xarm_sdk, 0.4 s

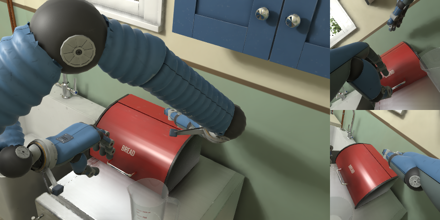R 756 -490 1093, 10 18 -98, 78 59 19, 46, tips 92 165 118, 47 229 154, 7 244 162, -30 232 155. L 603 -261 1019, 50 1 -87, -87 -1 -50, 39, tips 26 -42 198, 37 -107 199, 7 -108 200, -22 -109 194. Camera 31 -853 1748, 71 45 -54, 57 -82 7
right.set_servo_cartesian([755.6, -489.5, 1093.1, 169.0, -4.9, 128.2])
right.set_gripper_position(253)
right.move_thumb(92.4, 165.3, 118.3)
right.move_index(46.6, 229.2, 154.0)
right.move_middle(7.5, 244.5, 162.1)
right.move_ring(-30.3, 231.5, 155.3)
left.set_servo_cartesian([603.2, -260.8, 1019.0, -150.1, 0.0, -89.3])
left.set_gripper_position(218)
left.move_thumb(26.4, -42.2, 197.7)
left.move_index(36.9, -107.5, 199.5)
left.move_middle(6.6, -107.5, 199.7)
left.move_ring(-22.0, -108.9, 193.8)

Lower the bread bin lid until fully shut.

finish()
